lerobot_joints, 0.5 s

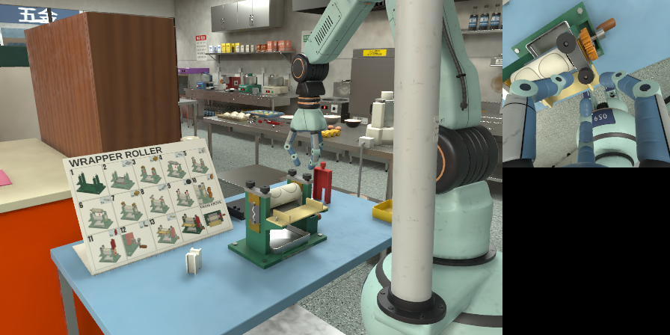R joints 12 9 119 1 47 133, 386 -86 233, -1 -1 -100, -83 -56 1, 38, tips 0 -27 146, 23 14 146, -24 13 146. Torso joints 310. Base. Camera -286 672 501, 74 -61 -27, -64 -77 0
{"j1.pos": 12.3, "j2.pos": 9.3, "j3.pos": 118.7, "j4.pos": 0.7, "j5.pos": 47.2, "j6.pos": 133.3, "grip.pos": 26, "thumb_x.pos": 0.0, "thumb_y.pos": -26.7, "thumb_z.pos": 146.4, "index_x.pos": 22.9, "index_y.pos": 13.9, "index_z.pos": 146.0, "middle_x.pos": -23.6, "middle_y.pos": 13.0, "middle_z.pos": 146.2, "t1.pos": 310.4, "forward.pos": 0.0, "left.pos": 0.0, "turn_left.pos": 0.0}

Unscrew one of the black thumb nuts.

{"j1.pos": 12.3, "j2.pos": 10.3, "j3.pos": 119.7, "j4.pos": 1.2, "j5.pos": 45.0, "j6.pos": 135.5, "grip.pos": 27, "thumb_x.pos": 0.0, "thumb_y.pos": -26.8, "thumb_z.pos": 146.4, "index_x.pos": 23.0, "index_y.pos": 14.0, "index_z.pos": 145.9, "middle_x.pos": -23.7, "middle_y.pos": 13.0, "middle_z.pos": 146.1, "t1.pos": 310.4, "forward.pos": -0.1, "left.pos": 0.1, "turn_left.pos": 0.0}
